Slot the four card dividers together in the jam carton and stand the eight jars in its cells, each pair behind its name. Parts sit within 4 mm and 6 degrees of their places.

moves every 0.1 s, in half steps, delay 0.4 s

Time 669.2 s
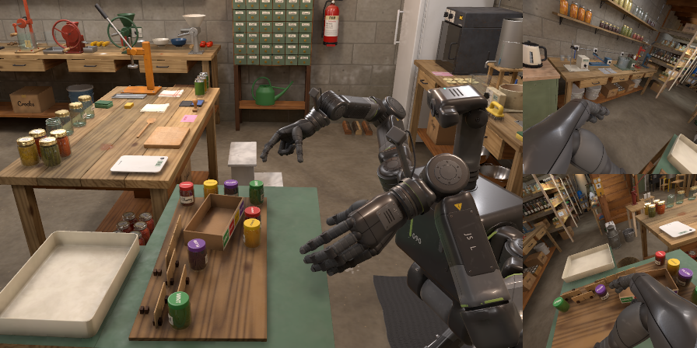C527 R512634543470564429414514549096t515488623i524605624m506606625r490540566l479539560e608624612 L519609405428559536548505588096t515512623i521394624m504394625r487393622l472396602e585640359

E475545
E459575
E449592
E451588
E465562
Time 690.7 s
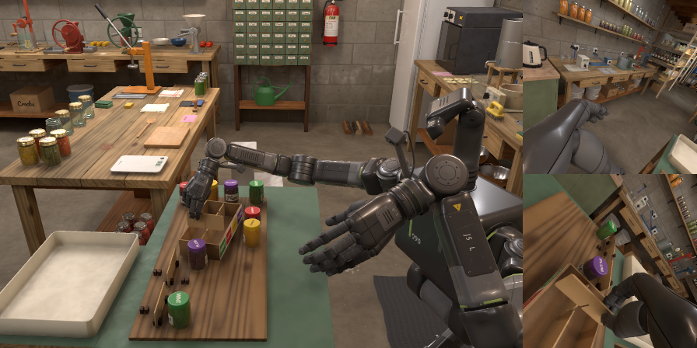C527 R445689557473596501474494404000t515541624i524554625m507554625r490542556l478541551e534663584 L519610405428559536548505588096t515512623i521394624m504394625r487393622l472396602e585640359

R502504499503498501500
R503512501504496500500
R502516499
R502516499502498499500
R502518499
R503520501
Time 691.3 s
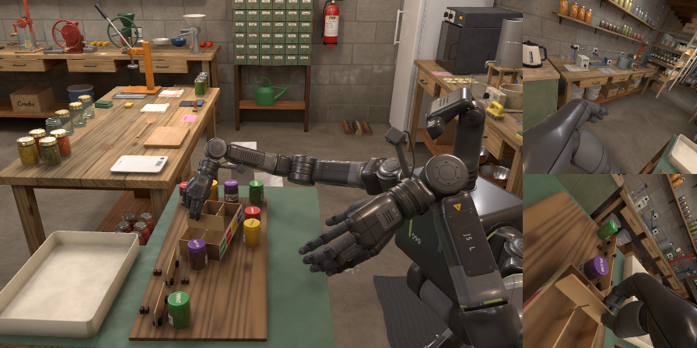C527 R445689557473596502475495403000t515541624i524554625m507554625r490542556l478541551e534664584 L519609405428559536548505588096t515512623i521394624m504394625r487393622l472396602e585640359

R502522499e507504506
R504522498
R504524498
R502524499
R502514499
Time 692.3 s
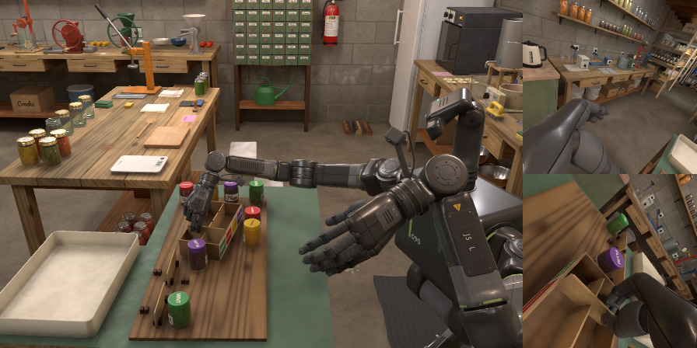C527 R445701557474596503476497403000t515541624i524554625m507554625r490542556l478541551e535667585 L519609405428559536548505588096t515512623i521394624m504394625r487393622l472396602e585640359

R501522497
R501516497t501510497i499495498m499494498r500501500
Rt500503499i500498499m500498499
Rt500499500i500501500m500501500r500499500
Rt500499500i500502500m500502500r500499500
Rt500499500i500502500m500502500
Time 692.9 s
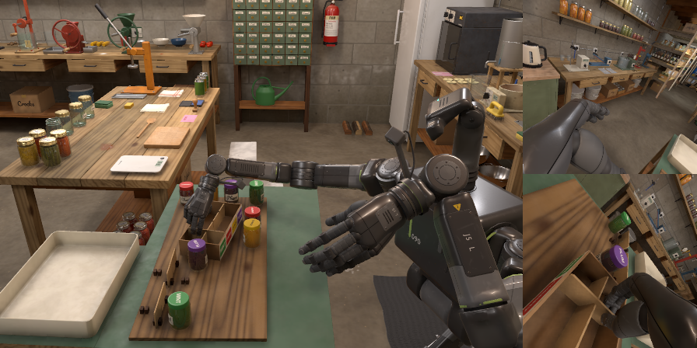C527 R445704557474596503476496403000t515541624i524554625m507554625r490542556l478541551e535668585 L519610405428559536548505588096t515512623i521394624m504394625r487393622l472396602e585640359

Rt500498500i500503500m500503500
Rt500495500i500506500m500506500r500500501l500499501
Rt500493500i500506500m500506500r500498503l501497503
Rr500499506l500498505
Rm499502500r500499504
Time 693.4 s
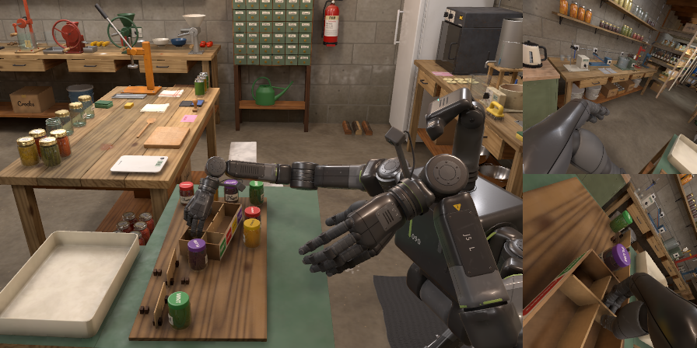C527 R445706557474596503476497403003t515538625i524556625m507556626r490542556l478541551e535669584 L519610405428559536548505588096t515512623i521394624m504394625r487393622l472396602e585640359

R502484499t500498500i500501500m499502500r500500503l500500502
R502466499r500500502l500501503
R501450497500506500500r500500502
R501442493500518500500r500500502
R497446484500528500500r500500502l501500501
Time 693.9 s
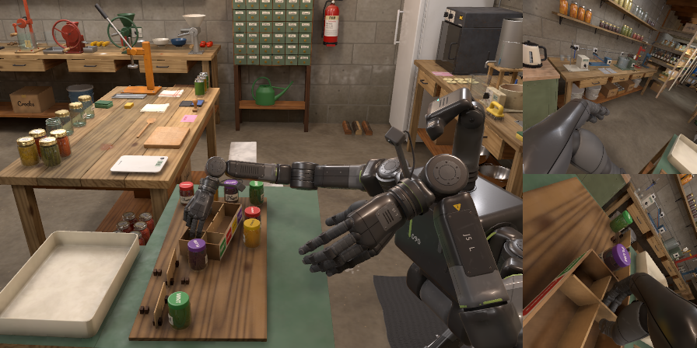C527 R445705557474596503476497403016t515531625i524562625m506563625r490540562l478539556e535669584 L519610405428559536548505588096t515512623i521394624m504394625r487393622l472396602e585640359

R492458473500534500500r500500502
R487472466502536499500l500499501
R486484463502536499500l500499501
R486492463500536500500
R488496464500536500500
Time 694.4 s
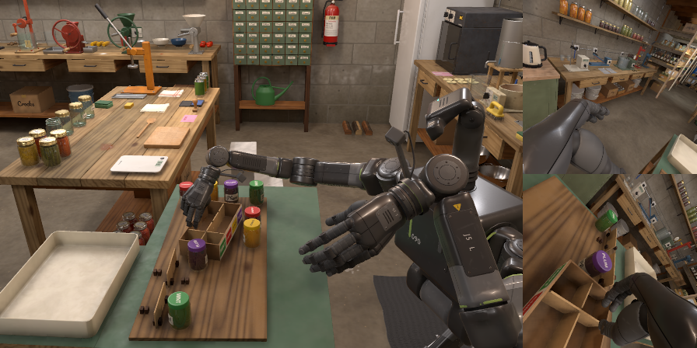C527 R444693555475596507463496407018t515530625i524563625m506564626r490540565l479540558e536666586 L519609405428559536548505588096t515512623i521394624m504394625r487393622l472396602e585640359

R489496465500536500500
R487496464500536500500
R487494464500536500500
R489496465502536499500
R488496468503536501500
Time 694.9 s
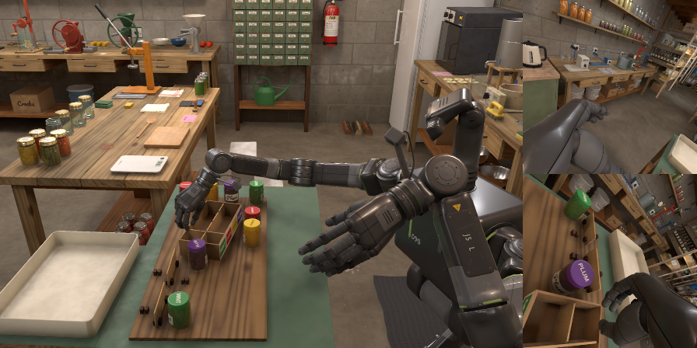C527 R440691546479597515435498424018t515530625i524563625m506564626r490540566l479539559e534665584 L518610405428559536548505588096t515512623i521394624m504394625r487393622l472396602e585640359

R487496466501536502500
R487496466500536500500e477494462
R487496464500538500500
R487496464500536500500
R486500463500536500500
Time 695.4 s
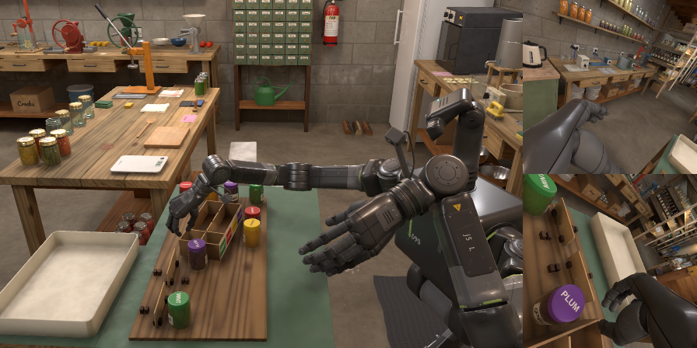C527 R436691538486597522414498450018t515530625i524563625m506564626r490540566l479539559e529666577 L519610405428559536548505588096t515512623i521394624m504394625r487393622l472396602e585640359

R484504463502536499500
R484510463502536499500
R487520471500532500500
R491530484500526500500
R496528495501518502500
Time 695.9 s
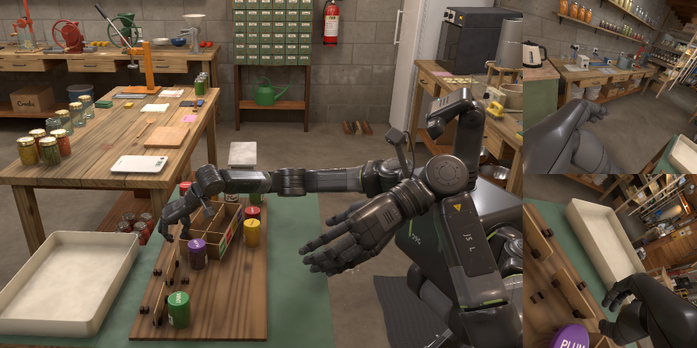C527 R432691528494597525402499481018t515530625i524563625m506564626r490540566l479539559e522665565 L519610405428559536548505588096t515512623i521394624m504394625r487393622l472396602e585640359

hold
hold
hold
hold
R502516505501500497500
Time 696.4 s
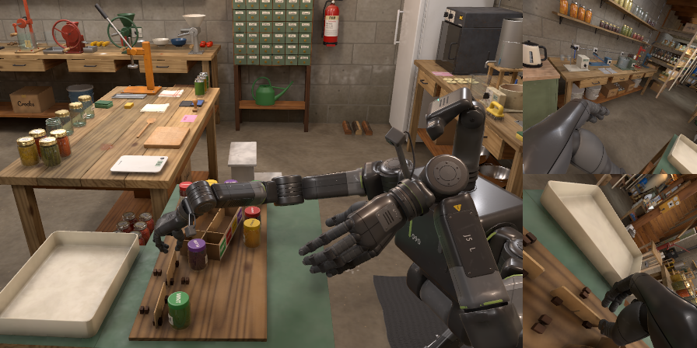C527 R429697523500597526400499504018t515530625i524563625m506564626r490540566l479539559e518666553 L519610404428559536548505588096t515512623i521394624m504394625r487393622l472396602e585640359

R502534510t500504500i500498500m500497500
R502542510499498498500t500506500i500496500m500495500
R502534510i500496500m500494500
R503520507t500506500i499495500m500494500
R503506503t500505500i499495500m500494500
Rt500505500i500495500m500494500
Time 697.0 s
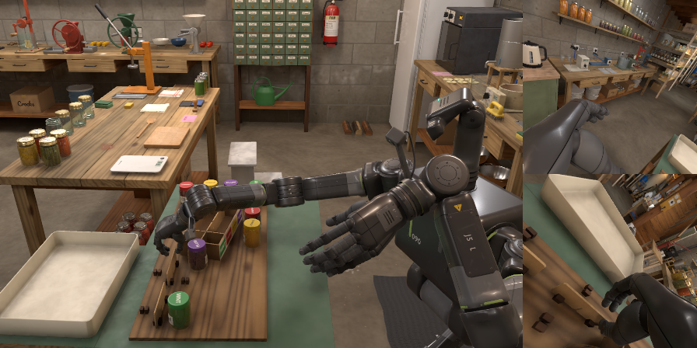C527 R429701524501596526400500504017t515531625i524562625m506563626r490540566l479539559e519667553 L519610404428559536548505588096t515512623i521394624m504394625r487393622l472396602e585640359

Rt500505500i500495500m500495500
Rt500503499m500498499
Rt501508497i499498499m500497498
Rt502514495i499496498m499494497r500500497l501501498
Rt502517494i498495497m499492496
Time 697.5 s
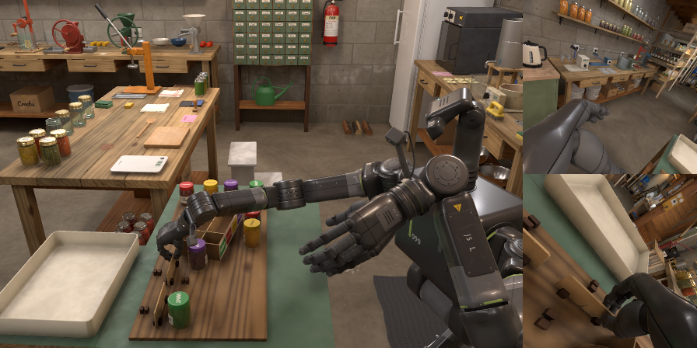C527 R430706526501597526400501504001t515539625i524555625m506554626r490540566l479539559e520670554 L519610405428559536548505588096t515512623i521394624m504394625r487393622l472396602e585640359

Ri499494497r500500497l501500497
Ri499493497r500500497l500500498
R502494499r500500497l500500498
R502476499r500500497l500500498
R503454501
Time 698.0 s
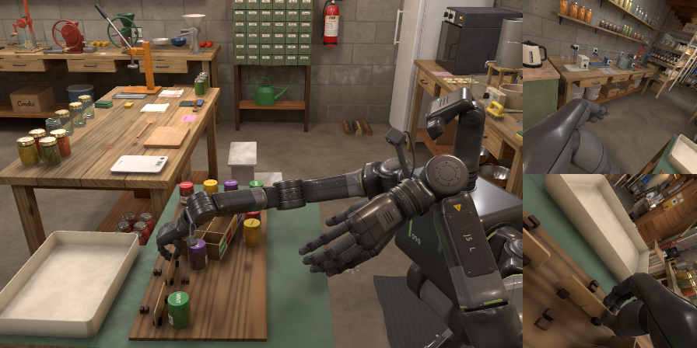C527 R429707526501597526400501504000t515540625i524554625m506554626r490540563l479540558e520670554 L519610405428559536548505588096t515512623i521394624m504394625r487393622l472396602e585640359

R503432503500490500500r500501497l500501498
R504422505500480500500e498466521
R507422512498472501500l500501498
R510428517498466501500
R514438527498464501500r499501499l500501498
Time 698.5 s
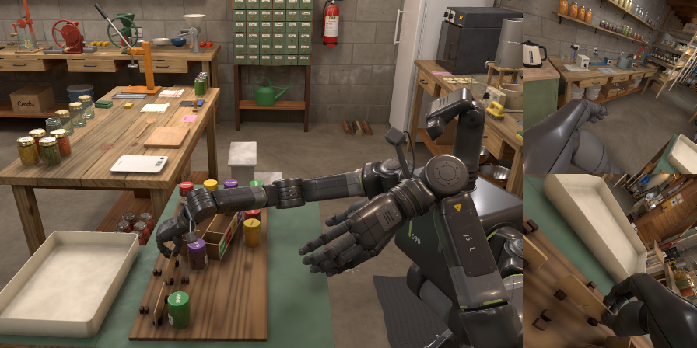C527 R429702526501597526400501504000t515541625i524554625m506554626r491540560l479539555e519668554 L519610405428559536548505588096t515512623i521394624m504394625r487393622l472396602e585640359

R517450534498464501500
R520462541498464501500
R522472545498462501500r500501499
R523484547498462501500
R522490549498464501500
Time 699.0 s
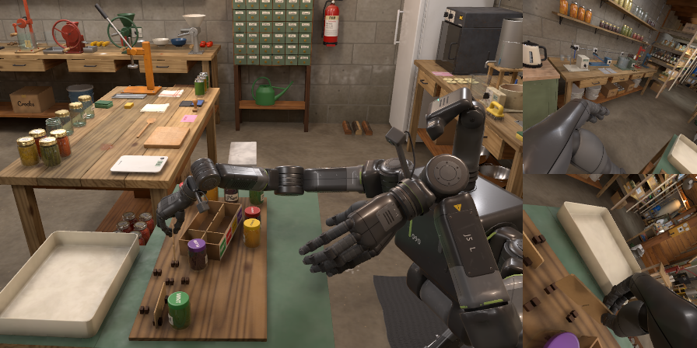C527 R431684529494597524402500478000t515541625i524554625m506554626r490541557l478541552e520661562 L519609405428559536548505588096t515512623i521394624m504394625r487393622l472396602e585640359

R524496549498464501500
R524502549498464501500
R524506549499464503500
R524508549499464503500
R524508549498462501500
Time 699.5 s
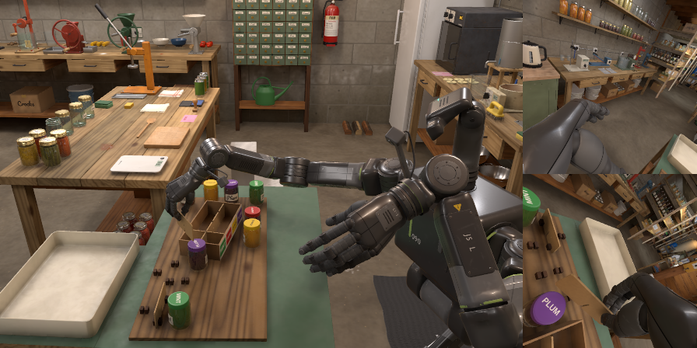C527 R436678541485597520415498447000t515541625i524554625m506554626r490542556l478542551e527660576 L519609405428559536548505588096t515512623i521394624m504394625r487393622l472396602e585640359

R522508549498464501500
R523508553498462501500
R527510556498462501500
R528516560498464501500
R526522559501466502500
